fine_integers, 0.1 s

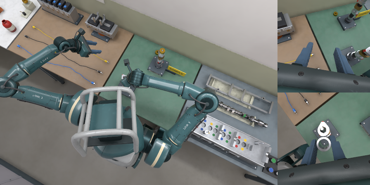R 307 92 268, 18 38 -91, 91 -41 1, 31. L 387 334 289, 58 -39 -72, -56 -83 0, 50. Base. Camera 35 -111 1162, 24 12 -96, 45 -89 0
30698,9159,26845,-24017,-15570,-5427,3131,38698,33423,28893,26030,-7964,10613,5050,0,0,0

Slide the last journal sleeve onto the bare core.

31474,10845,26792,-24028,-15562,-5430,2508,38705,33444,28881,26025,-7962,10616,5050,-15,-3,0
